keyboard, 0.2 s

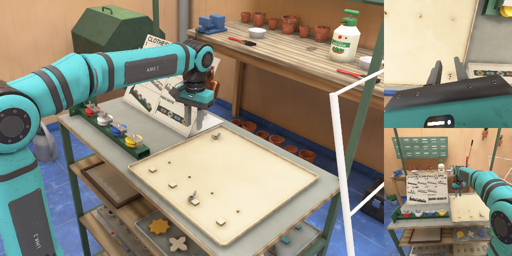R 15 548 995, -1 100 1, -85 -1 52, 30. Camera 667, 1 49 87, 100 -2 0

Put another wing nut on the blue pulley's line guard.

> d31 f18 w32 e5
